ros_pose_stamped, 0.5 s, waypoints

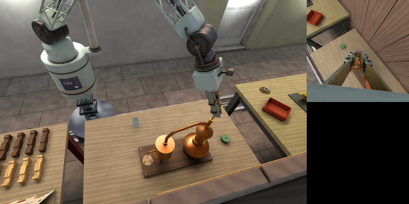R 739 753 458, 33 34 -88, 73 -69 0, 12. Base. Camera 1067 343 1027, -60 19 -78, 24 97 5
pose: {position: {x: 0.7391, y: 0.7528, z: 0.4581}, orientation: {x: -0.891, y: -0.383, z: -0.225, w: 0.096}}
gripper: {position: 0.0119}
base: {forward: 0.0000, left: 0.0000, turn_left: 0.000}

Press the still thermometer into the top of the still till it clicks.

pose: {position: {x: 0.7387, y: 0.7520, z: 0.4454}, orientation: {x: -0.891, y: -0.383, z: -0.225, w: 0.096}}
gripper: {position: 0.0080}
base: {forward: 0.0000, left: 0.0001, turn_left: 0.000}
